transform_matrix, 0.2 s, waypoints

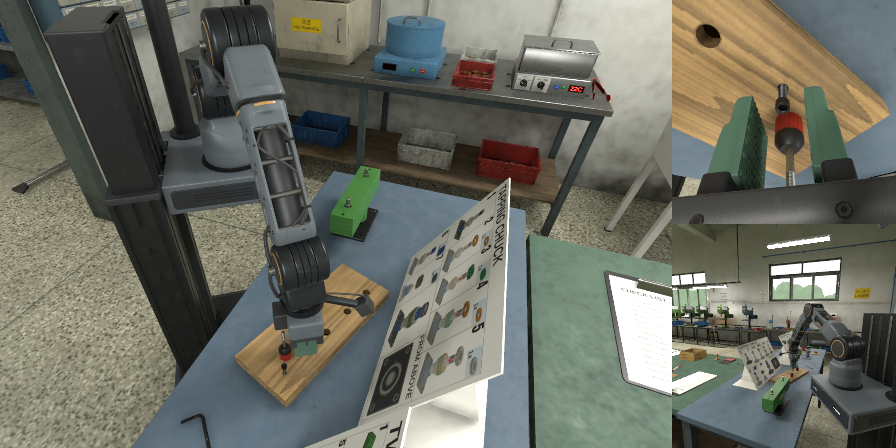R 136 -503 66, 0 0 -100, -7 -100 0, 28. Base. Camera 80 -898 645, 21 75 -63, 97 -26 1
matrix: 0.997 -0.074 -0.004 0.136 -0.074 -0.997 -0.001 -0.503 -0.004 0.001 -1.000 0.066; gripper: 0.028
base: 0.000 0.000 0.000

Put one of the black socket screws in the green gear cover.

matrix: 0.997 -0.074 -0.004 0.135 -0.074 -0.997 -0.001 -0.503 -0.003 0.001 -1.000 0.056
